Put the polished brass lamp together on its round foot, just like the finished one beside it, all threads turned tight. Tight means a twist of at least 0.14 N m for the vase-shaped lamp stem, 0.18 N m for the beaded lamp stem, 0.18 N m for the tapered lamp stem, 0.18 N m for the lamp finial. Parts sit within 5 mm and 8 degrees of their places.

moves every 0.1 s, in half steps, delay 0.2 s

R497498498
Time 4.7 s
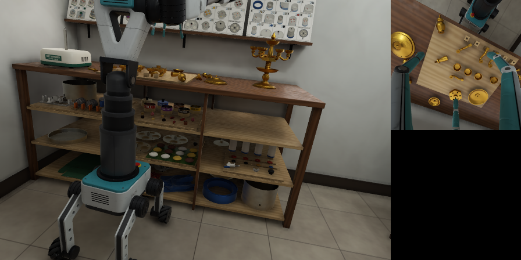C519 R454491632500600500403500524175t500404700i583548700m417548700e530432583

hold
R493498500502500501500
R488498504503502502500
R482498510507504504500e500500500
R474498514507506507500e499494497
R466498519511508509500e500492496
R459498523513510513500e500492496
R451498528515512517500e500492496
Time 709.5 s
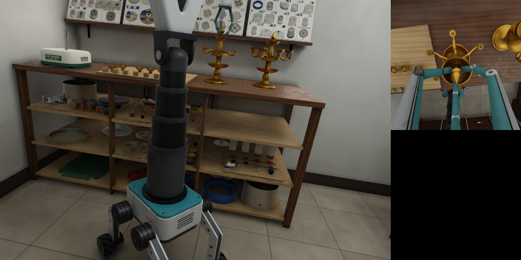C519 R535482642500600500552500415021t500484698i516510699m486507699e591413571

R503496495500648500500i464478482m536484483
R504496493500648500500
R504496493498648499500
R503496492498648499500
R503496492498648499500i464477481m537485482e494480498
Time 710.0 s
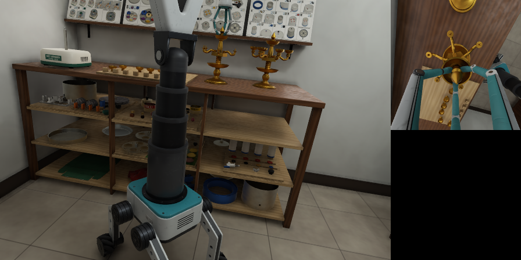C519 R535482642500600500437500422021t500484698i516510699m486507699e590408570

R501496491500648500500e495482497
R501496491500646500500e495482497
R499496490500646500500
R498494492500642500500
R497494493500612500500
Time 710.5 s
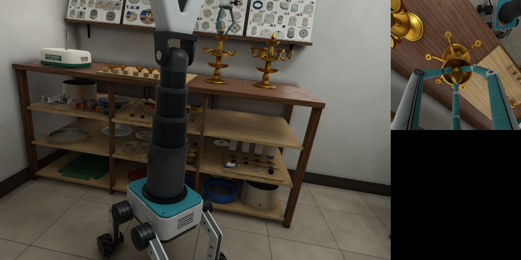C519 R536482642500600500403500522021t500485698i517510699m486508699e589403569

R497494493499576502500
R497494493499538502500
hold
hold
hold
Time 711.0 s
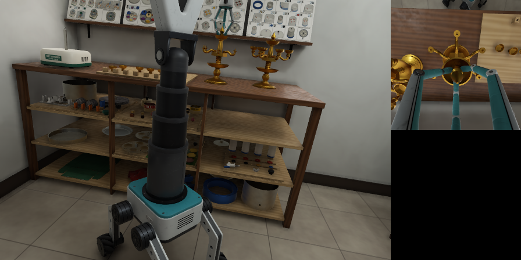C519 R536482642500600500422500563021t500485698i517510699m487509699e587399568

hold
R499496494500500500500
hold
Rt500526489i463479481
R498496496
Rt500519493i473484488m526488489
R496496495500496500500t500505499i492495498m508497498
R494494494500492500500t500499500i501500500m499500500
R494494494500484500500t500499500m499501500
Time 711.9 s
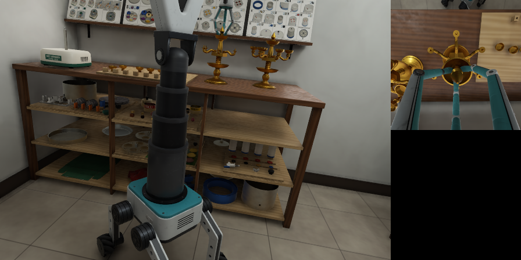C519 R536482642500600500422500563022t500485698i518510699m487509699e587399568

R496496495500468500500t500499500i502501500m499501500
R498496496500430500500t500499500i502501500m500502500
R499498494500394500500t500494500i505503500m495504500
R499498494500370500500t500492500m494505499
R499498497500362500500i502502500e511538509
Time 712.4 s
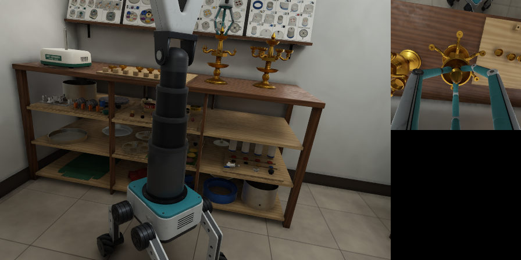C519 R536482642500600500405500531031t500480699i521512699m482511700e588401569

R499496497503360499500m497501500
R499498497503360499500t500499501
R499498497501360498500m500499501
R499498497500360500500
R499498497500360500500e505528508
